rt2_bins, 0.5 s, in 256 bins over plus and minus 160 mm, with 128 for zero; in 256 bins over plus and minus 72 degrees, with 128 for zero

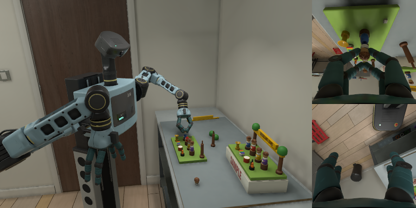R 280 -370 270, 0 0 -100, 0 100 0, 112, tips 19 -66 131, 19 66 131, -19 66 131, -19 -66 131. L 324 310 101, 25 -50 -83, 89 46 0, 12, tips 19 14 131, 19 -14 131, -19 -5 128, -19 6 128. Base. Camera 675 -825 652, -41 86 -30, 91 41 -5

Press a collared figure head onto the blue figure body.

0 128 128 128 128 128 128 0 128 128 128 128 128 128 128 128 128 128 128 128 130 127 119 128 128 131 255 128 128 128 128 128 128 128 128 128 128 128 128 128 128 128
